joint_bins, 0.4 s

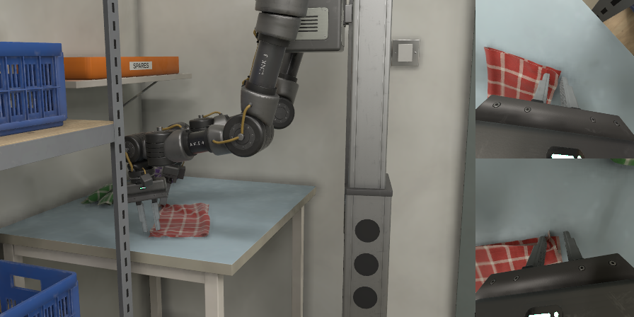R joints 10 -8 -26 72 25 -69 163, 496 -86 806, 26 1 -97, 30 -95 7, 34. L joints 9 -2 -8 77 -9 -95 -57, 432 189 806, -15 2 -99, 95 27 -14, 22. Torso joints 944. Base. Camera -78 1489 1236, 21 -96 -18, -98 -21 -1

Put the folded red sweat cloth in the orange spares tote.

127 139 119 164 135 87 83 79 121 129 135 159 116 123 111 51 129 128 128 128
